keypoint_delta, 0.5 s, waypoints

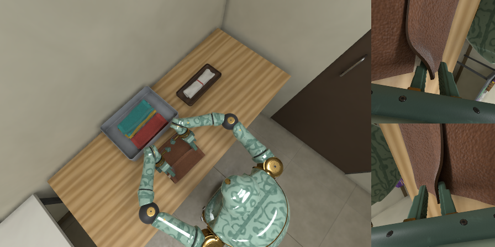R 27 1145 241, 45 76 -48, -54 66 53, 20. L -108 1136 82, 48 75 -45, 54 -66 -52, 20. Base. Camera 1180, -2 94 33, 100 2 0

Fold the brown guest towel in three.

R490495509496509505495506508 L488496513494509504491506504 B500500500
